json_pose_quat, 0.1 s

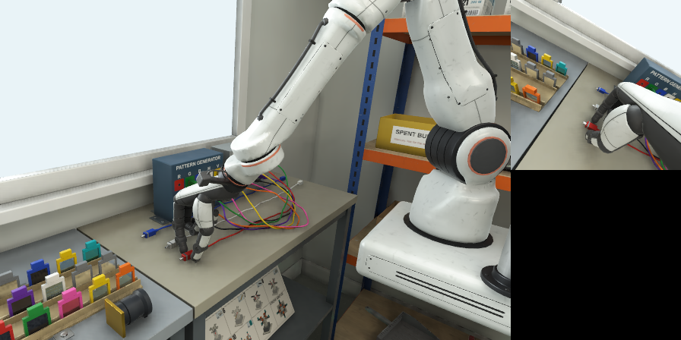R 511 325 21, 1 15 -99, 100 -9 0, 9, tips 21 45 177, 22 87 178, 8 62 106, -14 57 94, -30 55 85. Base. Camera 6 783 427, 56 -77 -30, -79 -60 6
{"arm": {"position": [0.511, 0.325, 0.021], "rotation": [0.051, -0.736, -0.673, -0.054], "gripper": 0.009, "thumb": [0.021, 0.045, 0.177], "index": [0.022, 0.087, 0.178], "middle": [0.008, 0.062, 0.106], "ring": [-0.014, 0.057, 0.094], "little": [-0.030, 0.055, 0.085]}, "base": [0.000, 0.000, 0.000]}

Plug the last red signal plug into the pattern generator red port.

{"arm": {"position": [0.511, 0.325, 0.019], "rotation": [0.049, -0.736, -0.673, -0.055], "gripper": 0.000, "thumb": [0.021, 0.051, 0.177], "index": [0.023, 0.084, 0.179], "middle": [0.008, 0.062, 0.105]}}
